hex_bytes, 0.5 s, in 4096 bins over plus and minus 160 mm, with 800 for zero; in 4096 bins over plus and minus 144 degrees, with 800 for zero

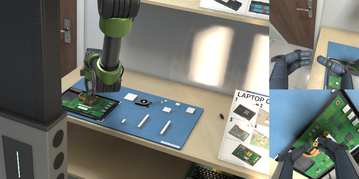R -160 956 1713, 2 100 -5, 41 -6 -91, 17, tips 0 -18 145, 12 17 146, -12 17 147. L -411 736 1785, 16 68 71, 97 2 -24, 12, tips 0 15 129, 12 -14 130, -12 -14 131. Base. Camera 1854, 3 47 88, 100 -7 0

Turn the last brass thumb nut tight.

7FE8037A77D384C4E4DCC800800800800800800800800800800800800800800800E68800800800800800800800800800800800800
